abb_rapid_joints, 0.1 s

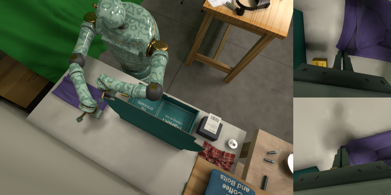R joints 107 -12 -87 42 124 -116 -86, 616 58 837, 0 -6 -100, -1 -100 6, 2. L joints 121 25 -105 114 124 -88 112, 463 59 838, 0 -6 -100, 0 -100 6, 6. Torso joints 166. Base. Camera 752 471 1864, -36 -17 -92, -47 88 2
T_ROB_R: MoveAbsJ [106.6,-12.3,-87.0,42.4,124.0,-116.1,-86.2], vmax, fine, tool0;
T_ROB_R: g_MoveTo 2.3;
T_ROB_L: MoveAbsJ [121.3,25.4,-104.5,113.9,124.5,-88.1,111.8], vmax, fine, tool0;
T_ROB_L: g_MoveTo 6.1;
Set_torso [165.5];
Set_base [0.0,0.0,0.0];

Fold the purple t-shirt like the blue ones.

T_ROB_R: MoveAbsJ [108.1,-9.9,-85.9,45.4,126.4,-118.2,-84.5], vmax, fine, tool0;
T_ROB_R: g_MoveTo 0.0;
T_ROB_L: MoveAbsJ [124.1,23.2,-104.0,112.4,128.7,-90.0,112.5], vmax, fine, tool0;
T_ROB_L: g_MoveTo 7.1;
Set_base [0.0,0.2,0.0];
